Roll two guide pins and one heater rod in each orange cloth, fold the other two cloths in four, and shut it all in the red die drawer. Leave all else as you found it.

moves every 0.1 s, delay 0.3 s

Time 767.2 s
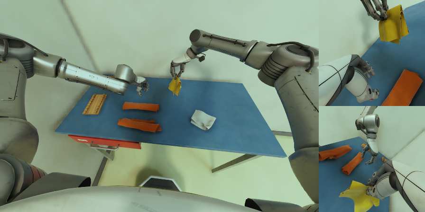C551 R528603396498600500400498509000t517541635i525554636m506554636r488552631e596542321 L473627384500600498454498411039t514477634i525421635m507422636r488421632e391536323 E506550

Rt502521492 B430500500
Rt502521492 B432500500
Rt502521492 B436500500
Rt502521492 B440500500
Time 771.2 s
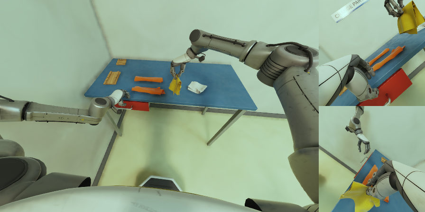C550 R528603397498600500400498509000t517541635i525554636m506554636r488552631e596542322 L442636371511590542478543413035t514475634i525423635m507423636r488423632e361561292 E506550

Rt502521492 L481529497512496497500
Rt502521492 L486526501510497498500
Rt502521492 L490524505509497499500
Rt502521492 L492524509508497500500
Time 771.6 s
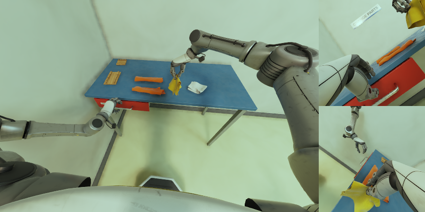C550 R528603397498600500400498509000t517541635i525554636m506554636r488552631e596542322 L428649369511577562487563424035t514475634i525423635m507424636r488423632e359575282 E506550

Rt502521492 L494523512508497499500e517527509
Rt502521492 L497519511507498499500
Rt502521492 L499509506
Rt502521492 L500502501
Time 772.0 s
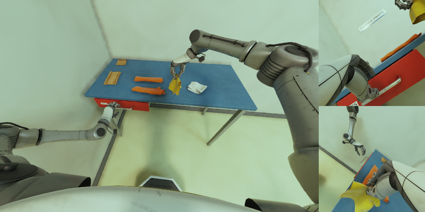C550 R528603397498600500400498509000t517541635i525554636m506554636r488552631e596542322 L422661372509567574493575434035t514475634i525423635m507424636r488423632e365589282 E506550

Rt502521492
Rt502521492
Rt502521492
Rt502521492
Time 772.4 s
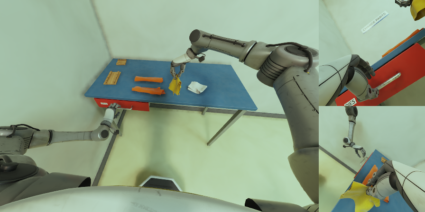C550 R528603397498600500400498509000t517541635i525554636m506554636r488552631e596542322 L421665375509563577494578437035t514475634i525423635m507424636r488423632e367592283 E506550

Rt502521492 L502499500
Rt502521492
Rt502521492
Rt502521492
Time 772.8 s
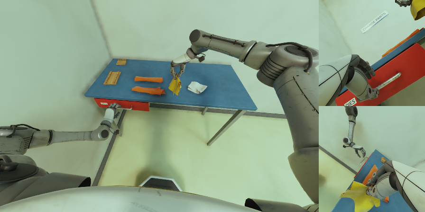C550 R528603397498600500400498509000t517541635i525554636m506554636r488552631e596542322 L421665375509563577494578437035t514475634i525423635m507424636r488423632e367592283 E506550

Rt502521492
Rt502521492
Rt502521492
Rt502521492
